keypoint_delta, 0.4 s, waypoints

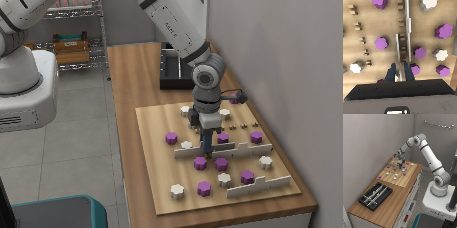R 85 677 822, 0 100 0, 19 0 -98, 22. Base. Camera 723, -1 57 82, 100 1 0

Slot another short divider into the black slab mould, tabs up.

R500500500504500478496500522 B500500500
